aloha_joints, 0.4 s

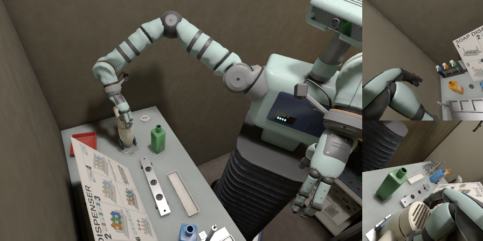R joints 29 118 -71 82 -33 80 40, 268 -590 162, 0 0 -100, 46 89 0, 52, tips 12 7 105, 18 72 106, 3 72 105. L joints 135 39 -90 88 127 -94 106, 466 -36 439, 0 0 -100, -100 0 0, 81, tips 13 10 103, 18 -89 104, 3 -89 105. Torso joints 305. Base. Camera 749 -174 767, -68 -25 -69, -43 90 9
[2.360, 0.672, -1.577, 1.531, 2.208, -1.649, 1.847, 1.00, 0.013, 0.010, 0.103, 0.018, -0.089, 0.104, 0.003, -0.089, 0.105, 0.504, 2.060, -1.235, 1.436, -0.579, 1.399, 0.704, 0.65, 0.012, 0.007, 0.105, 0.018, 0.072, 0.106, 0.003, 0.072, 0.105, 0.305, 0.000, 0.000, 0.000]

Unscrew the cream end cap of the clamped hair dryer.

[2.360, 0.672, -1.577, 1.531, 2.208, -1.649, 1.847, 1.00, 0.013, 0.010, 0.103, 0.018, -0.089, 0.104, 0.003, -0.089, 0.105, 0.499, 2.082, -1.253, 1.464, -0.518, 1.340, 0.753, 0.72, 0.012, 0.004, 0.105, 0.017, 0.076, 0.105, 0.003, 0.075, 0.105, 0.305, 0.000, 0.000, 0.000]
